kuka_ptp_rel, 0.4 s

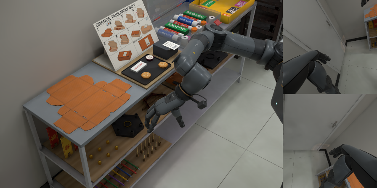R joints 98 40 -67 80 -110 84 -120, 603 43 1132, 0 0 -100, 100 0 0, 96, tips 17 -13 122, 29 106 123, 6 107 125, -18 107 121. L joints -6 59 45 133 73 -103 18, 406 450 1116, 0 0 -100, -100 0 0, 96, tips 17 13 122, 29 -106 123, 6 -107 125, -18 -107 121. Torso joints 638. Base. Camera 764 880 2002, -7 -76 -65, -99 11 -2

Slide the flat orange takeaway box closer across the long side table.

R: PTP_REL {A1 0.02, A2 -0.08, A3 -0.02, A4 -0.10, A5 -0.01, A6 0.00, A7 -0.02}
L: PTP_REL {A1 0.04, A2 0.05, A3 -0.04, A4 -0.09, A5 0.01, A6 0.03, A7 -0.01}
SET_base({forward 94.8, left 0.0, turn_left -0.02})
